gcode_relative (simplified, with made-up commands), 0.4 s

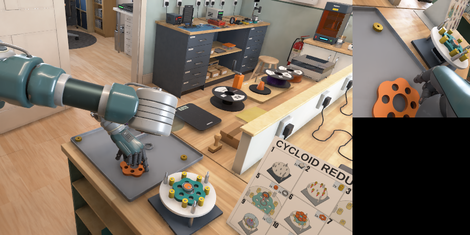R 400 -212 32, 0 0 -100, 35 -94 0, 72, tips 15 -13 123, 15 106 124, 6 44 74, -10 40 66, -22 39 59. Base. Camera -46 -775 659, 65 56 -51, 70 -70 12

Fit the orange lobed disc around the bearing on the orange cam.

G91 G1 X-0.6 Y-0.1 Z-11.4
